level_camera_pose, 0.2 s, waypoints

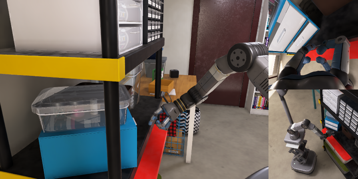R 71 401 792, -85 52 -12, 52 86 6, 7, tips 0 0 124, 19 0 91, 0 20 91, -19 0 91. Camera 477, 0 30 95, 100 1 0
R518600448415552488552586506007t500500500i500500500m500500500r500500500

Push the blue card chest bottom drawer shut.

R527596450416554488553584506006
